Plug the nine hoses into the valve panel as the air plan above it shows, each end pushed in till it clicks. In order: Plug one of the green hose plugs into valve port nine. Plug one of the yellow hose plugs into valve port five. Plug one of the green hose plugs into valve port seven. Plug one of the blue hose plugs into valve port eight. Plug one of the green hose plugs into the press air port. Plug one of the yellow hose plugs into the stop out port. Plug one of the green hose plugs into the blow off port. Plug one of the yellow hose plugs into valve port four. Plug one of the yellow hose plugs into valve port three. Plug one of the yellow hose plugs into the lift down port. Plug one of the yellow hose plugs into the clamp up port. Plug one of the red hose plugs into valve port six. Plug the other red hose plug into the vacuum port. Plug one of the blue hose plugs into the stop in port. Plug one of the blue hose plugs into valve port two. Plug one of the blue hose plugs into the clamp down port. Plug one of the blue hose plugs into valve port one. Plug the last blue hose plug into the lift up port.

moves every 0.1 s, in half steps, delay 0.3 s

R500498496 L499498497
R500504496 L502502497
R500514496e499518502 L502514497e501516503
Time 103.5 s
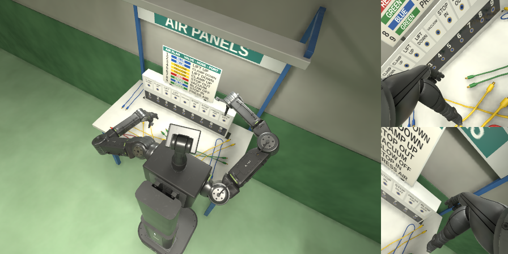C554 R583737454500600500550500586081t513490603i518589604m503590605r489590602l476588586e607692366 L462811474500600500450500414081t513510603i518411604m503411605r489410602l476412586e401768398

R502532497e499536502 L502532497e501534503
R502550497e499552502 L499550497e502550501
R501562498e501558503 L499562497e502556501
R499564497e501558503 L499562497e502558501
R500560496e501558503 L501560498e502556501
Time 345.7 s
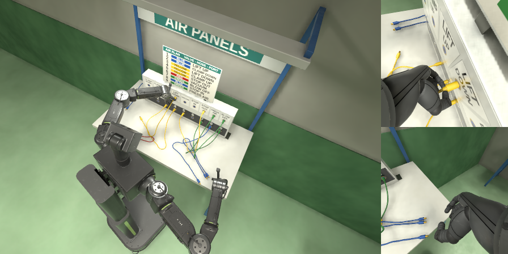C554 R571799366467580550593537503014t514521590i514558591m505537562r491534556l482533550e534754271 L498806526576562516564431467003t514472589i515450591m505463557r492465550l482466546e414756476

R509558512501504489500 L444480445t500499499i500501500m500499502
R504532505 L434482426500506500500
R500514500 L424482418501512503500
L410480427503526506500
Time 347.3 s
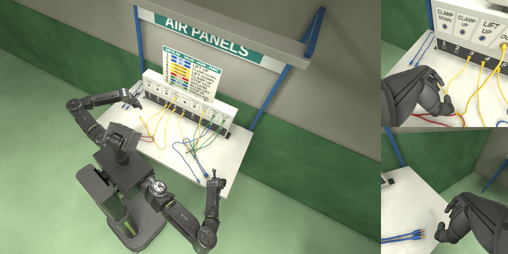C554 R575815372480582553597524499014t514521590i514558591m505537562r491534556l482533550e541757278 L438797493560575474522452415014t514479590i514442591m505463562r492466556l482467550e350759453

hold
L495500497500504500500
hold
hold
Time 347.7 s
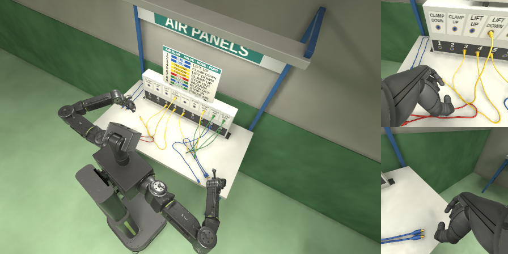C554 R575815372480582553597524499014t514521590i514558591m505537562r491534556l482533550e541757278 L429796487553578467505458409014t514479590i514442591m505463562r492466556l482467550e342763442

hold
L499498497
hold
B500504503
B499512510
B499521517
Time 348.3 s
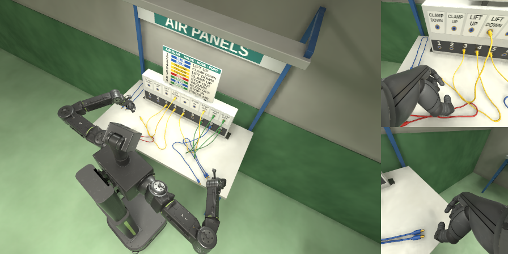C554 R575815372480582553597524499014t514521590i514558591m505537562r491534556l482533550e541757278 L429796487552578466504458409014t514479590i514442591m505463562r492466556l482467550e341763442

B498529524
B498537530
B497545536
B496551541
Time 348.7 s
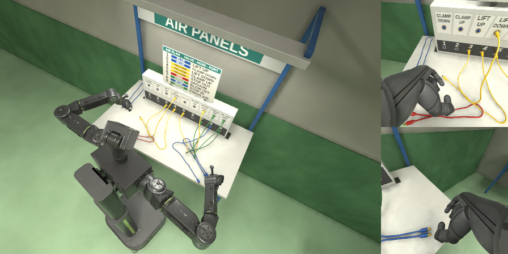C554 R570816381478582553597524503014t514521590i514558591m505537562r491534556l482533550e539757283 L420796490553578468507458409014t514479590i514442591m505463562r492466556l482467550e335763442

B495556546
B495560550
B495564553
B494567555
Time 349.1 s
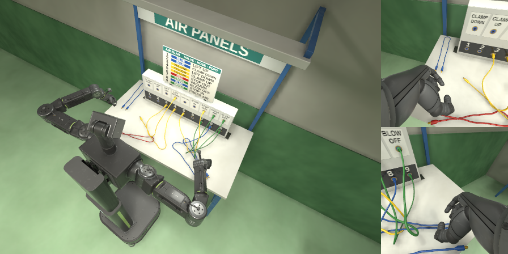C554 R550815408473582550596524513014t514521590i514558591m505537562r491534556l482533550e531757306 L389796500556578474517458411014t514479590i514442591m505463562r492466556l482467550e312763443

B494569556
B494569556
B494568555
B494566554
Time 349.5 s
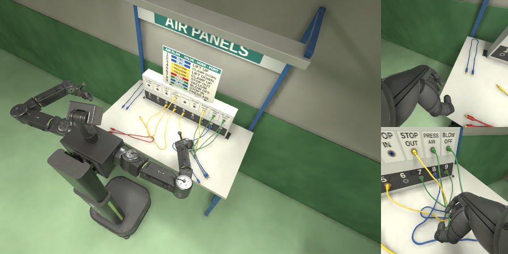C554 R517815442465582545593524528014t514521590i514558591m505537562r491534556l482533550e515757337 L344796507560578483531458415014t514479590i514442591m505463562r492466556l482467550e278763439

L500498496 B494563552
B495559548
B495553543
B496547539
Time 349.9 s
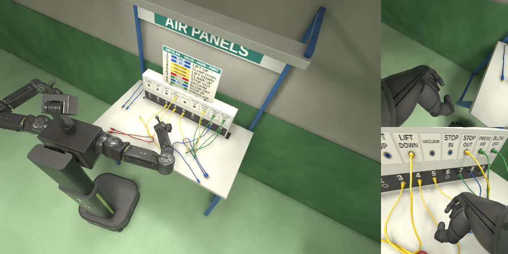C554 R477815471459583539587523543014t514521590i514558591m505537562r491534556l482533550e493757367 L295796507562578493544458421014t514479590i514442591m505463562r492466556l482467550e242763429

B497540533
B498533527
B499525520
B499516514
